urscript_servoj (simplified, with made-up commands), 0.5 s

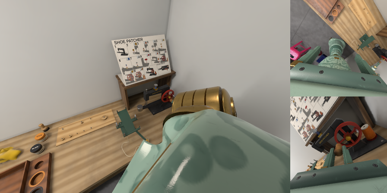R joints -29 -1 72 97 130 -58 -40, 149 -616 941, 92 -36 -15, -38 -75 -54, 24. L joints 139 12 -100 77 -91 125 -160, 410 38 1367, 0 0 -100, 0 -100 0, 110. Torso joints 406. Base. Head -60 42. Camera 86 -73 1450, 37 -64 -67, -87 -50 0
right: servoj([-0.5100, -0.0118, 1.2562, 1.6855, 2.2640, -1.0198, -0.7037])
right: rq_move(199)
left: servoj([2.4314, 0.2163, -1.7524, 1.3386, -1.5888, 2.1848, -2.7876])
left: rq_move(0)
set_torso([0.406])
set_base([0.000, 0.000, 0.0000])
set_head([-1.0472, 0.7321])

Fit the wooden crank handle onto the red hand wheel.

right: servoj([-0.3860, 0.1080, 1.3882, 1.3047, 2.5186, -1.1101, -0.7615])
right: rq_move(223)
left: servoj([2.4312, 0.2161, -1.7532, 1.3378, -1.5891, 2.1850, -2.7886])
set_base([0.000, 0.000, 0.0001])
